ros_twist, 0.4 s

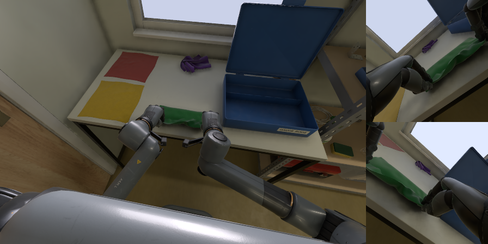R 492 -20 836, 35 2 -94, 93 6 35, 0, tips 15 37 124, 24 48 124, 6 48 125, -13 48 121. L 483 172 836, 34 -2 -94, -94 6 -34, 0, tips 16 -38 124, 24 -50 125, 6 -49 125, -13 -47 121. Base. Head 10 56. Camera 120 12 1396, 55 10 -83, 17 -99 0

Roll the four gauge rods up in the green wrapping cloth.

right_twist: {linear: {x: 0.000, y: 0.000, z: 0.000}, angular: {x: 0.00, y: 0.00, z: 0.00}}
right_gripper: {position: 0.000}
right_thumb: {thumb_x: 0.000, thumb_y: 0.000, thumb_z: 0.000}
right_index: {index_x: 0.000, index_y: 0.000, index_z: 0.000}
right_middle: {middle_x: 0.000, middle_y: 0.000, middle_z: 0.000}
right_ring: {ring_x: 0.000, ring_y: 0.000, ring_z: 0.000}
left_twist: {linear: {x: 0.000, y: 0.000, z: 0.000}, angular: {x: 0.00, y: 0.00, z: 0.00}}
left_gripper: {position: 0.000}
left_thumb: {thumb_x: 0.000, thumb_y: 0.000, thumb_z: 0.000}
left_index: {index_x: 0.000, index_y: 0.000, index_z: 0.000}
left_middle: {middle_x: 0.000, middle_y: 0.000, middle_z: 0.000}
left_ring: {ring_x: 0.000, ring_y: 0.000, ring_z: 0.000}
cmd_vel: {linear: {x: 0.000, y: 0.000}, angular: {z: 0.000}}
head: {pan: 0.00, tilt: 0.00}
